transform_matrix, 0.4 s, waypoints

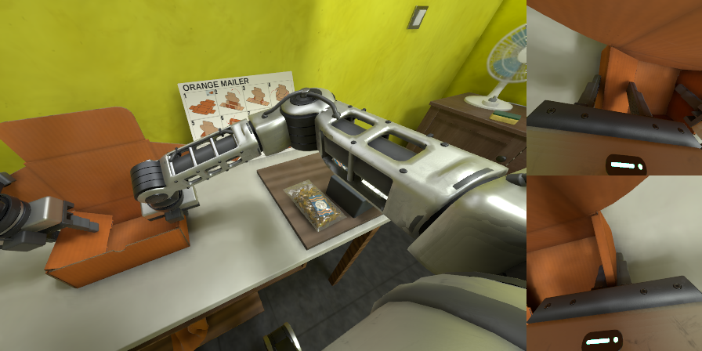R 490 32 27, 41 -2 -91, -4 -100 0, 9. L 494 241 69, 31 -20 -93, -8 -98 18, 47. Base. Head -26 42. Camera 113 -36 440, 67 -32 -67, -43 -90 0
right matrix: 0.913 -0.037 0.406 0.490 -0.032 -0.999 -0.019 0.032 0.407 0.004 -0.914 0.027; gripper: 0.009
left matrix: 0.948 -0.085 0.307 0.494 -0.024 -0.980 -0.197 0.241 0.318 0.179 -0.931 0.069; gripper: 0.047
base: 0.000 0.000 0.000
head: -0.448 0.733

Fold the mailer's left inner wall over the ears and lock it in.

right matrix: 0.909 -0.044 0.414 0.492 -0.041 -0.999 -0.016 0.031 0.414 -0.002 -0.910 0.017; gripper: 0.000
left matrix: 0.913 -0.032 0.406 0.503 -0.026 -0.999 -0.020 0.245 0.406 0.008 -0.914 0.046; gripper: 0.024
